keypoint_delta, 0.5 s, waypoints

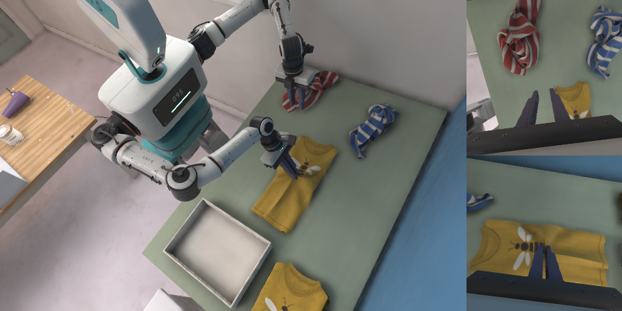R 41 948 446, 37 89 -27, -59 0 -80, 6. L 79 861 704, 7 100 -5, 80 -8 -59, 29. Base. Camera 1004, -17 85 50, 98 20 0

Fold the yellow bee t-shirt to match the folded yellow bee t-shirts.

R500444500502500503497500496 L500500500 B500500500
